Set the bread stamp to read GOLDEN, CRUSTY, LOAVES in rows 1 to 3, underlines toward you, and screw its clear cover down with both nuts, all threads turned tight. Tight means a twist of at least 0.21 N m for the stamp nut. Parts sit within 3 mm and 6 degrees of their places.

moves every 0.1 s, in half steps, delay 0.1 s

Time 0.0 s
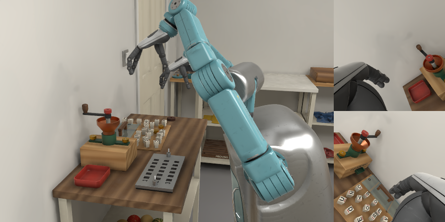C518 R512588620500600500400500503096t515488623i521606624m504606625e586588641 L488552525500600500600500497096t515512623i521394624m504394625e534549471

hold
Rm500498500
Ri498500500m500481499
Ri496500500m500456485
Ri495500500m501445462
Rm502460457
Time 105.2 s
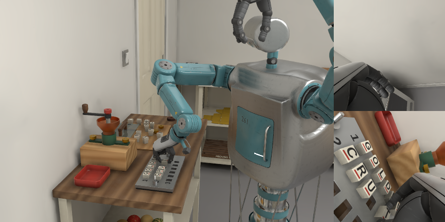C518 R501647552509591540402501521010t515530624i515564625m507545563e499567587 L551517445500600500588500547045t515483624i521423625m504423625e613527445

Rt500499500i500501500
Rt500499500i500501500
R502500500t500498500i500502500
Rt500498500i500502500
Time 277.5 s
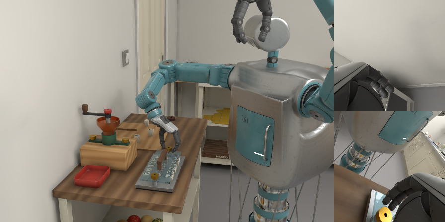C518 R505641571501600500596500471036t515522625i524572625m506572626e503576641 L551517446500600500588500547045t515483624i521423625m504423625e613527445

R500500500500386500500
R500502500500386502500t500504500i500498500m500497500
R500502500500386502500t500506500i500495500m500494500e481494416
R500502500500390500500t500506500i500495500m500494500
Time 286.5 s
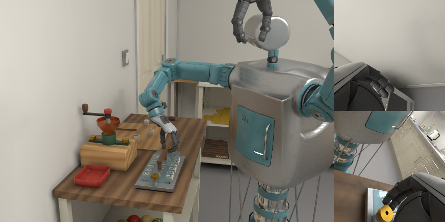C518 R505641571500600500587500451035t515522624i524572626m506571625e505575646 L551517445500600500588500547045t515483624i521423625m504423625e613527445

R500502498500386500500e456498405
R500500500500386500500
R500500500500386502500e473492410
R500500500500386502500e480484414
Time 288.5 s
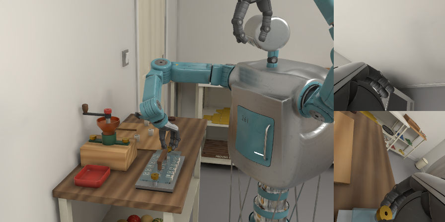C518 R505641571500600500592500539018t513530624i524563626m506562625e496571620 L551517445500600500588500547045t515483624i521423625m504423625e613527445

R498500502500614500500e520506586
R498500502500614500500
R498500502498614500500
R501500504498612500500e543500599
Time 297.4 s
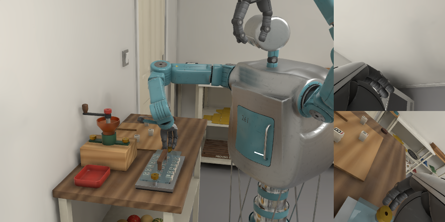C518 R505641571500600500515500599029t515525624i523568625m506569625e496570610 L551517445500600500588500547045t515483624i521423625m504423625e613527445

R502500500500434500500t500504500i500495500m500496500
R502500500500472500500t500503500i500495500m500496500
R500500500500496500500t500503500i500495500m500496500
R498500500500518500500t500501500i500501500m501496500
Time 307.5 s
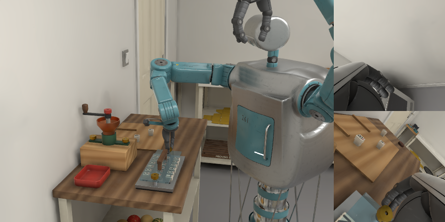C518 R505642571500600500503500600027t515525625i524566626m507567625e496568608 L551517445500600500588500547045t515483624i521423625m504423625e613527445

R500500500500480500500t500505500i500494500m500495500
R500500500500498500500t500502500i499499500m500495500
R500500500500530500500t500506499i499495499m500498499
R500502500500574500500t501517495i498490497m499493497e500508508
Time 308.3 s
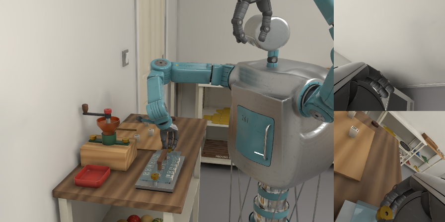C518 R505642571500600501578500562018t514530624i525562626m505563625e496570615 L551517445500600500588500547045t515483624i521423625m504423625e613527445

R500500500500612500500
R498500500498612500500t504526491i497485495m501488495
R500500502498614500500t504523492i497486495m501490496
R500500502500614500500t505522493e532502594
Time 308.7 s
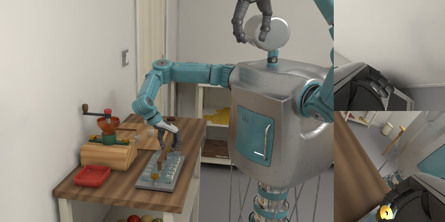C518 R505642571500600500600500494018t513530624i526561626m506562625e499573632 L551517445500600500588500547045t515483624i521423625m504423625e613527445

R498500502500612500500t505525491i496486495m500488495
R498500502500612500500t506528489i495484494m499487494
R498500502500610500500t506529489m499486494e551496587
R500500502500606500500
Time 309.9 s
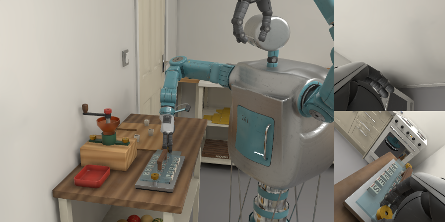C518 R505642571500600500485500401020t514529624i525563626m505563625e518574663 L551517445500600500588500547045t515483624i521423625m504423625e613527445

R500500500500496500500t500499500i499501500m499501500
R500500502500484500500t500499500i499502500m500502500
R500500502500458500500t500498500i499502500m500502500
R500500500500434502500t500493500i500508500m501507500
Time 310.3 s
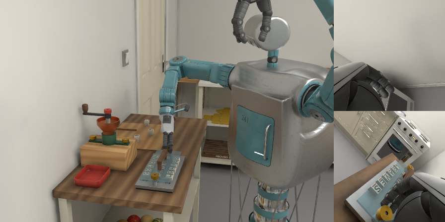C518 R505642571500600500499500400024t514527624i524566626m505566626e517574662 L551517445500600500588500547045t515483624i521423625m504423625e613527445

R498500500500420502500t501494500i500509499m501509500
R500500498500404500500i500505499m501505500
R500500498500392498500t501507500i500493500m501495500
R502500498500386498500t501506500i500495500m501495500
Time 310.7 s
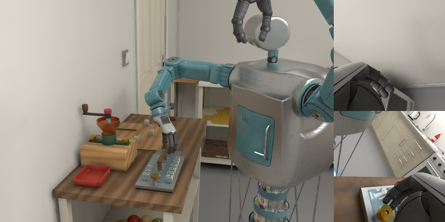C518 R505642571500600501561500421034t515523624i524571626m506571626e509574652 L551517446500600500588500547045t515483624i521423625m504423625e613527445

R502500498500400500500t501506500i500494500m500495500
R502500498500438500500t500505500i500493500m500494500
R500500500500474500500t500499500i500494500
R500500502i500498500m500494500
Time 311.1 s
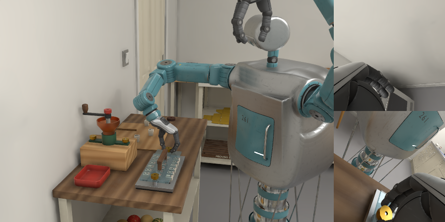C518 R505642571501600500591499459022t515527625i524564626m506564626e503575641 L551517445500600500588500547045t515483624i521423625m504423625e613527445

R498500500500520502500t500505499i499496499m500498499
R498502500500564502500t501517496i498491497m500493497
R498500502500598500500t503527491i497485495m499489494e544494577
R501500504500610500500t504530488i497483494m499486493
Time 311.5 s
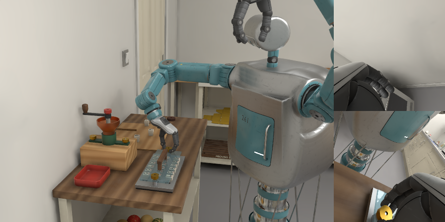C518 R505642571500600501562501421018t514530624i524563626m506563625e508575650 L551517446500600500588500547045t515483624i521423625m504423625e613527445

R500500502500606500500t505528489
R500500502498594500500
R500500502498582500500
R502498502498570500500
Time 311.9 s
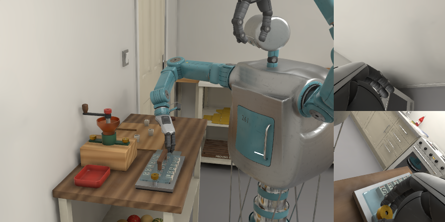C518 R505642571500600501502501400018t514530624i524564626m506562625e517575661 L551517445500600500588500547045t515483624i521423625m504423625e613527445

R502498500498544500500
Rt503518494i498488496m500491496
R500498500500506500500t501505499i500497499m500498499
Rt500499500i500501500m500501500
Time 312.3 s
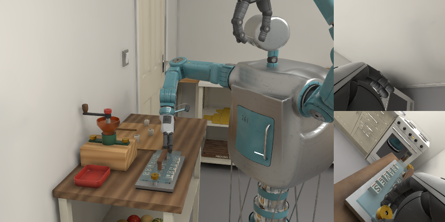C518 R505642571500600500488500401019t514529624i524564626m506563625e518575663 L551517445500600500588500547045t515483624i521423625m504423625e613527445

Rt500499500i500502500m500501500
Rt500499500i499502500m500502500
Rt500498500i500502500m500502500
Rt501494500i500506500m500507500
Rt501494500
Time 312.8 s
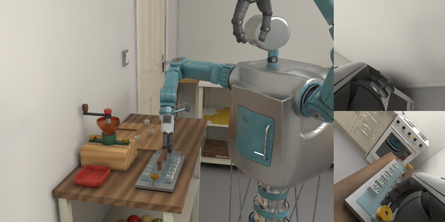C518 R505642571500600500488500401025t513527624i524567626m506566625e519575663 L551517445500600500588500547045t515483624i521423625m504423625e613527445

Rt501496500
Rm501501500
R500502500500478500500
R500502502500448500500e485490485
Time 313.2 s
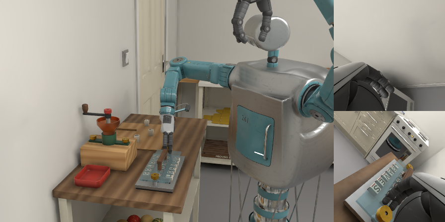C518 R505642571500600500493500400035t514522624i524572626m506572625e518575663 L551517445500600500588500547045t515483624i521423625m504423625e613527445

R498500500500430500500
R498500498500414500500i500500499
R500500498500398500500
R502500498500388500500
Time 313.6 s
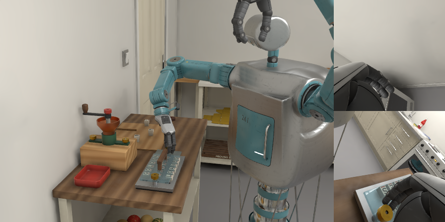C518 R504642571500600501551501414035t514522624i524572625m507572625e511574655 L551517445500600500588500547045t515483624i521423625m504423625e613527445

R502500498500386500500
R502500498500386500500
R500500498500386500500
R500500498500386500500e464500405
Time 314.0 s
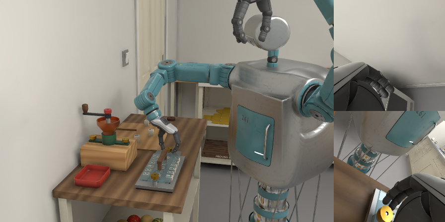C518 R505642571500600500595500470035t514522624i524572625m507572625e501576636 L551517445500600500588500547045t515483624i521423625m504423625e613527445

R500500500500386500500e471490408
R500500500500386502500e480484414
R500500500500386502500
R502500502500386502500e492488434
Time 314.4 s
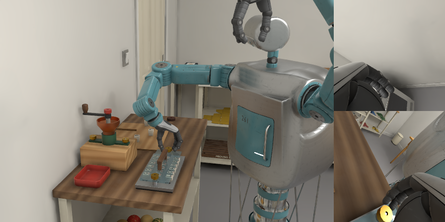C518 R505642571500600500586500550035t514522624i524572625m507572625e496574619 L551517445500600500588500547045t515483624i521423625m504423625e613527445

R502502502500388502500
R500500500500388500500e497476458
R500500500500388500500e500466461
R498498500500420500500e501464477
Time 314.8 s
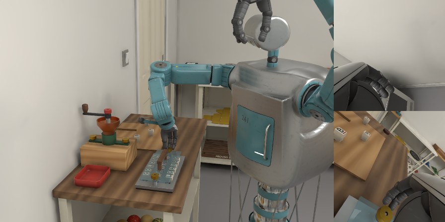C518 R505642571500600500522500598035t514522624i524572625m507572625e496569609 L551517445500600500588500547045t515483624i521423625m504423625e613527445

R498500498500464500500
R496500499e501486496
hold
R500500500
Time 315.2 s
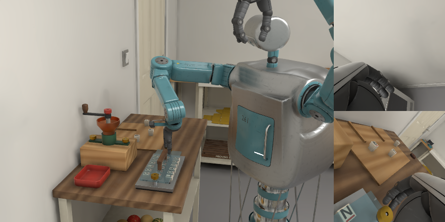C518 R504642571500600500495500600035t514522624i524572625m507572625e496566608 L551517446500600500588500547045t515483624i521423625m504423625e613527445

Rt501501500m500499500
Rt501505500i500496500m500495500
Rm500495500
Rt500505500i500496500m500495500
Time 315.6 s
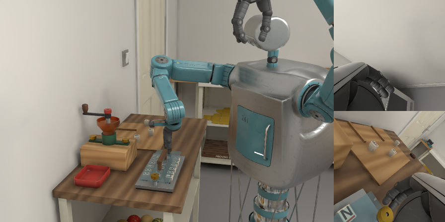C518 R504642571500600500496500600028t515525624i524569625m507568625e496566608 L551517445500600500588500547045t515483624i521423625m504423625e613527445

Rt500504500i500496500m500495500
Rt500504500i500496500m500495500
Rt500499500i500496501m500500499
Ri500496500m500500499
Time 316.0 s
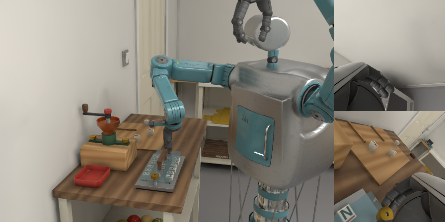C518 R504642571500600500496500600023t515527625i524565625m507565626e496566608 L551517445500600500588500547045t515483624i521423625m504423625e613527445

Ri500495500
Rt500509498i499496499m500495499
Rt501520495i498492497m499490497
Rt502526491i497489495m499488495
Rt502521493i498490496m499490496
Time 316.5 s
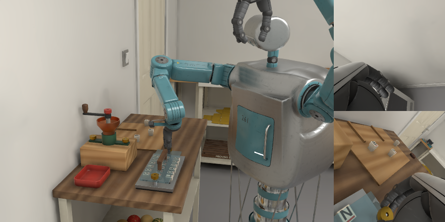C518 R504642571500600500496500600020t515529624i524562625m506564625e496566608 L551517445500600500588500547045t515483624i521423625m504423625e613527445

R500500500500520500500
R500498500500544500500t502519494
R500498502500560500500
R500500502500564500500e499508516
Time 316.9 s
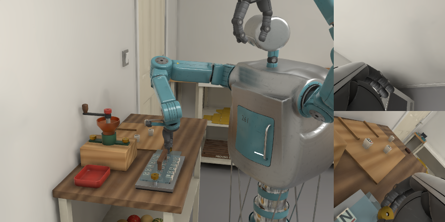C518 R504642571500600500522500598019t515529624i524562625m506564625e496568609 L551517445500600500588500547045t515483624i521423625m504423625e613527445

R500500502500564500500
R500498502500564500500t502520493m500490496
R500498502500564500500t502520494e501504524
R500500502500564500500i498491497
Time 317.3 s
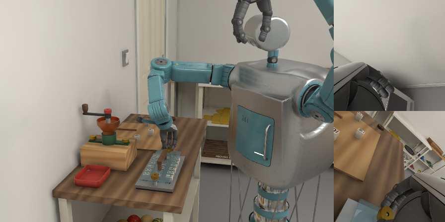C518 R504642571500600500559500581019t515529624i524562625m506564625e496569614 L551517445500600500588500547045t515483624i521423625m504423625e613527445

R500498500500544500500
R500498500500520500500
hold
Rt503523492i498489497m500488495
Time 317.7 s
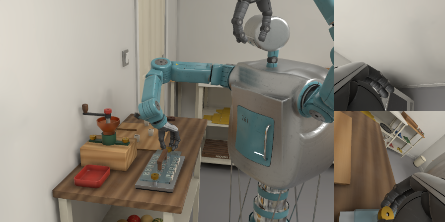C518 R504642571500600500578500562019t514529624i524562625m506564625e496570617 L551517446500600500588500547045t515483624i521423625m504423625e613527445

Rt504526490i498487496m500486494
R500498500500504500500t504528489
R500500502500522500500t504527490
R500500502500540500500t504526491
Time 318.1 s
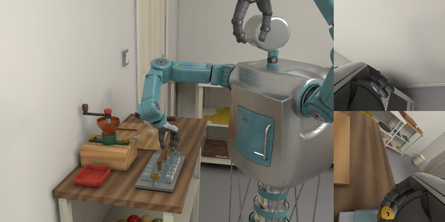C518 R504642571500600500584500554018t514530624i524561625m506564625e496570618 L551517445500600500588500547045t515483624i521423625m504423625e613527445

R500498502500548500500t504528489i497487495m500485493e504500530
R500498502500542500500
R500498502500524500500t505528489
Rt506528489
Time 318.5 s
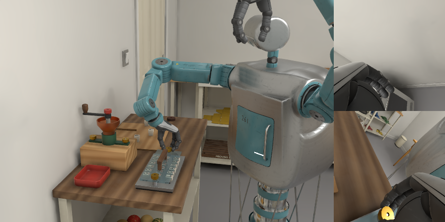C518 R504642572500600500595500532018t512530624i524561625m507564625e497570623 L551517445500600500588500547045t515483624i521423625m504423625e613527445

hold
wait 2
R500498500500520500500t508528489
R500498500500540500500
R500498502500548500500
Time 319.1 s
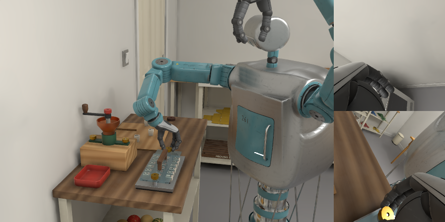C518 R505642571500600500597500524019t513530624i524561625m507564625e498571626 L551517445500600500588500547045t515483624i521423625m504423625e613527445

R500498502500546500500e509498533
R500498502500530500500
hold
R500498500t510528489m498484493
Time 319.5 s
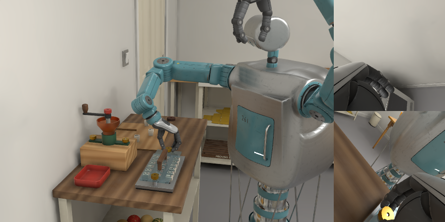C518 R505642572500600500600500498019t512530624i524561625m507565625e499571631 L551517445500600500588500547045t515483624i521423625m504423625e613527445

hold
hold
hold
hold
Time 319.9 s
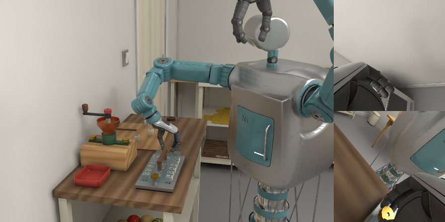C518 R505642572500600500600500498018t513530624i524561625m505564625e499571631 L551517445500600500588500547045t515483624i521423625m504423625e613527445

hold
hold
R502496500500520500500
R502496500500540500500
R502498500500550500500
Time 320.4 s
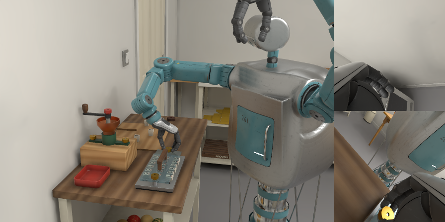C518 R505642572500600501598500481018t513530624i524561625m505564625e500571634 L551517445500600500588500547045t515483624i521423625m504423625e613527445

R502498500500546500500e517496541
R502496500498530500500t511528489
hold
hold
